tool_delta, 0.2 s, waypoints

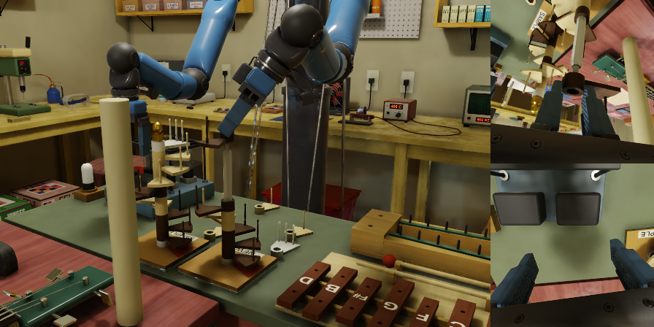R -295 276 1150, 0 100 0, 87 0 -49, 94. L -33 164 862, -59 80 6, -10 0 -100, 27. Camera 461, 0 26 96, 100 0 0

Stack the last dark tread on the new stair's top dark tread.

R500500500 L506500508500500500491
